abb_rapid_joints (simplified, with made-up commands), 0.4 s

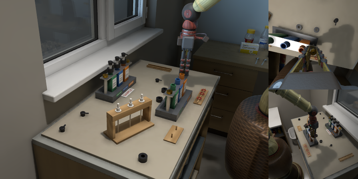R joints -14 -3 27 110 0 47 -25, 464 110 157, 0 -1 -100, 64 -77 0, 23. Torso joints 167. Base. Camera -242 1075 655, 66 -59 -47, -66 -75 3
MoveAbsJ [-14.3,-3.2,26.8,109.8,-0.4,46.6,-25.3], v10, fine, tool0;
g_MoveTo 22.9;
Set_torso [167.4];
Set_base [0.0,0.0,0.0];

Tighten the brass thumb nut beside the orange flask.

MoveAbsJ [-14.1,-3.6,26.9,110.0,0.2,46.7,12.1], v10, fine, tool0;
g_MoveTo 32.9;
